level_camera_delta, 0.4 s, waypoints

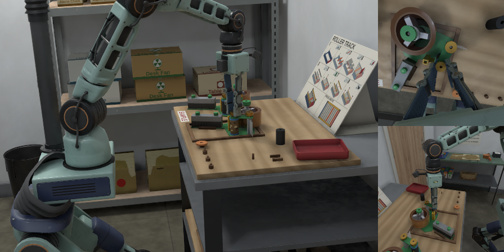R 118 507 1730, 1 100 0, 56 0 -83, 23. Base. Camera 614, -2 31 95, 100 5 0

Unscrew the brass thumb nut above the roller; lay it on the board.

R500500500500496500492 B500500500
